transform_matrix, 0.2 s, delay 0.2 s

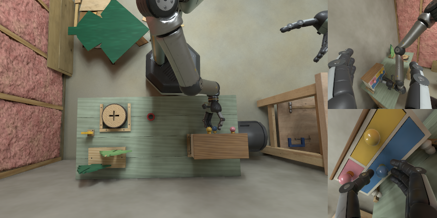R 576 -285 87, 72 -69 1, -46 -50 -73, 39, tips 0 -29 145, 23 27 146, 0 28 147, -23 26 147. L 498 54 558, -13 -99 -7, -94 14 -32, 126, tips 0 76 145, 23 -74 147, 0 -74 147, -23 -74 147. Base. Camera 376 -503 1190, -7 8 -99, 70 71 0
right matrix: -0.509 -0.465 0.725 0.576 -0.528 -0.497 -0.689 -0.285 0.680 -0.733 0.008 0.087; gripper: 0.039; thumb: 0.000 -0.029 0.145; index: 0.023 0.027 0.146; middle: 0.000 0.028 0.147; ring: -0.023 0.026 0.147
left matrix: -0.324 -0.938 -0.126 0.498 -0.025 0.142 -0.990 0.054 0.946 -0.317 -0.070 0.558; gripper: 0.126; thumb: 0.000 0.076 0.145; index: 0.023 -0.074 0.147; middle: 0.000 -0.074 0.147; ring: -0.023 -0.074 0.147
base: 0.000 0.000 0.000

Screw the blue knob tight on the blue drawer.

right matrix: 0.077 -0.687 0.722 0.576 0.088 -0.717 -0.692 -0.285 0.993 0.117 0.005 0.086; gripper: 0.035; thumb: 0.000 -0.026 0.145; index: 0.023 0.024 0.146; middle: 0.000 0.024 0.147; ring: -0.023 0.023 0.147
left matrix: -0.324 -0.938 -0.126 0.498 -0.026 0.142 -0.990 0.054 0.946 -0.318 -0.070 0.558
